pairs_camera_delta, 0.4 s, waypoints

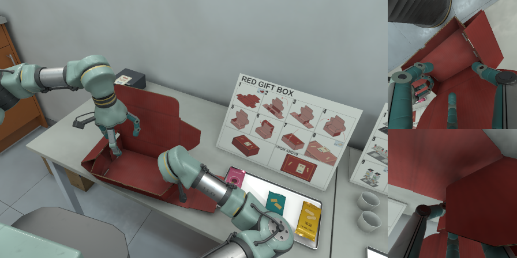R -62 145 885, -7 24 97, -96 -28 0, 0, tips 0 -8 145, 5 4 145, -4 4 146. L -229 33 804, 6 72 70, -90 -27 35, 84, tips 0 51 147, 43 -25 147, -43 -25 147. Base. Camera 746, 6 -74 -67

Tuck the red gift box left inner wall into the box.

R: position x=-1 y=+6 z=+4 rotation rx=-1.2 ry=-0.1 rz=+0.1 grip=+42 thumb thumb_x=+0 thumb_y=+28 thumb_z=-20 index index_x=-33 index_y=-20 index_z=-34 middle middle_x=+34 middle_y=-22 middle_z=-37 | L: position x=-45 y=-16 z=-8 rotation rx=+3.6 ry=+9.1 rz=-7.4 grip=+19 thumb thumb_x=+0 thumb_y=+9 thumb_z=+0 index index_x=+9 index_y=-5 index_z=+0 middle middle_x=-9 middle_y=-5 middle_z=+0 | base forward=+0 left=+0 turn_left=+0.0
